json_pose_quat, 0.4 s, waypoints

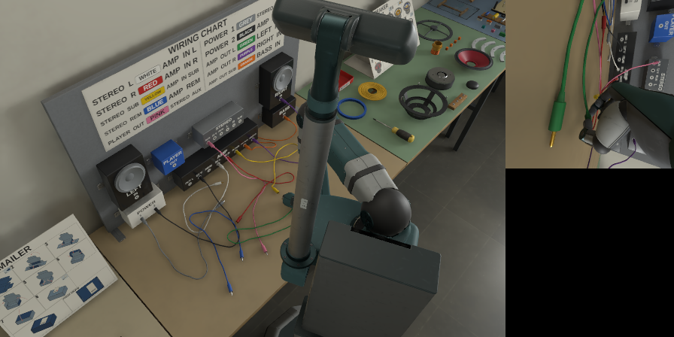R 360 276 11, 72 -1 -70, 1 100 0, 1, tips 17 34 106, 19 57 107, 6 44 66. Base. Camera -579 94 1326, 60 23 -77, 36 -93 0
{"arm": {"position": [0.360, 0.276, 0.011], "rotation": [0.390, 0.006, 0.921, -0.003], "gripper": 0.001, "thumb": [0.017, 0.034, 0.106], "index": [0.019, 0.057, 0.107], "middle": [0.006, 0.044, 0.066]}, "base": [0.000, 0.000, 0.000]}

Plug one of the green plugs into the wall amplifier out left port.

{"arm": {"position": [0.361, 0.276, 0.039], "rotation": [0.391, 0.008, 0.920, -0.004], "gripper": 0.000, "thumb": [0.019, 0.046, 0.101], "index": [0.021, 0.046, 0.101], "middle": [0.006, 0.045, 0.064]}, "base": [0.000, 0.000, 0.001]}
